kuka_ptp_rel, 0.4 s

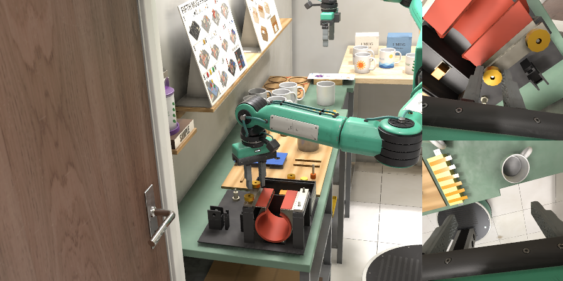R joints 137 64 -120 105 112 -97 37, 517 -397 307, 0 0 -100, 0 -100 0, 110. L joints 86 82 -81 93 90 -95 142, 513 597 145, 0 0 -100, 74 67 0, 27. Torso joints 568. Base. Camera 69 1851 849, 38 -84 -39, -92 -38 -7

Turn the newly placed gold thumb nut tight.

L: PTP_REL {A1 -0.01, A2 -0.02, A3 0.00, A4 -0.09, A5 0.03, A6 -0.04, A7 0.07}
L: GRIP(20.1)
